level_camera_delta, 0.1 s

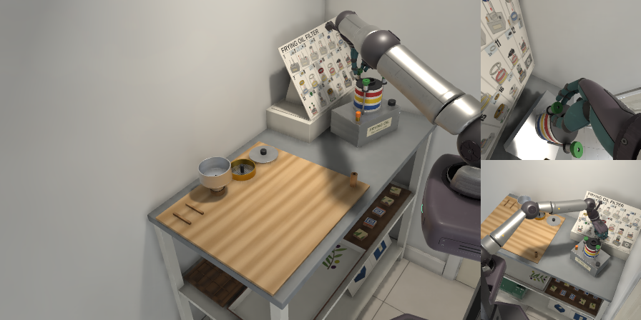R 401 658 1437, 0 100 -1, 80 1 60, 31, tips 15 24 124, 24 70 125, 6 70 125, -10 41 66, -21 39 60. Base. Camera 1769, -5 59 81, 100 8 0

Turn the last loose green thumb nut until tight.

R500500500500455500500t500500500i500500500m500500500r500500500l500500500 B500500500
